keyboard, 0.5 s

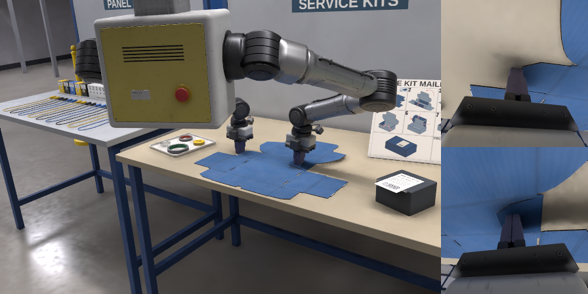R 243 595 1481, -8 99 7, 76 10 -64, 0. L 37 604 1657, -2 100 1, 77 2 -64, 0. Base. Camera 1416, -2 33 94, 100 7 0

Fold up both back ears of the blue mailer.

R> z5 L> d10 r39 s8
